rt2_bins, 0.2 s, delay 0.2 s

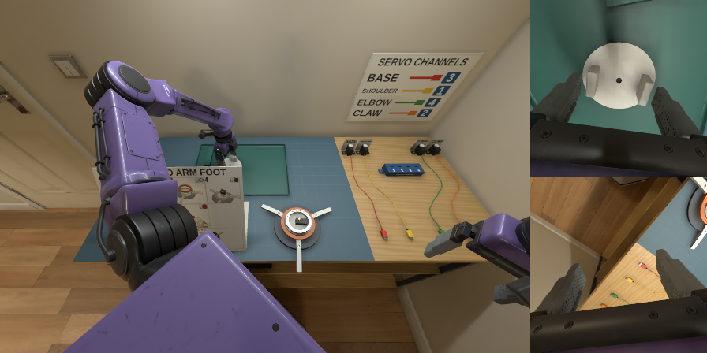R 398 -148 1116, 0 0 -100, 0 100 0, 94. L 422 565 850, -1 0 -100, 92 40 -1, 94. Base. Head 43 52. Camera 105 51 1478, 45 42 -79, 68 -73 0

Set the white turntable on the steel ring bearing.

0 128 128 128 128 128 128 0 128 128 127 129 128 128 109 128 128 128 128 128
